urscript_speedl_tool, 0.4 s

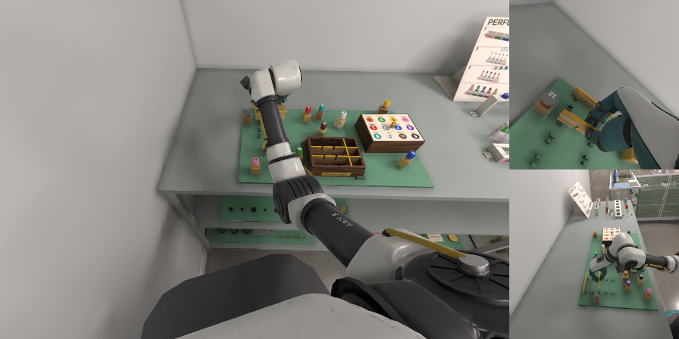R 64 503 607, 0 100 0, -3 0 100, 0, tips 15 39 124, 24 54 126, 6 55 125, -10 40 62, -21 39 56. Base. Camera 579, 1 82 57, 100 -1 0

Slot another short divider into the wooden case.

speedl(in_tool([-0.074, -0.071, -0.078, -0.01, 0.02, -0.68]), a=5)
rq_move(255)
set_thumb([0.000, 0.000, 0.000])
set_index([0.000, 0.000, 0.000])
set_middle([0.000, 0.000, 0.000])
set_ring([0.000, 0.002, -0.004])
set_little([-0.002, 0.002, -0.006])
set_base([0.000, 0.000, 0.000])
